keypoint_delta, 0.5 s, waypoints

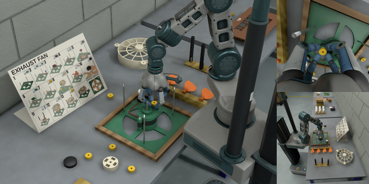R 60 1137 1354, 0 100 0, -90 0 -44, 28, tips 0 -24 157, 24 0 158, 0 24 157, -24 0 157. Base. Camera 2024, 0 63 78, 100 0 0

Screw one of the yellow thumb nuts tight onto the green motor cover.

R500500501480500488520500512t500503500i498500500m500495501r508500501 B500500500
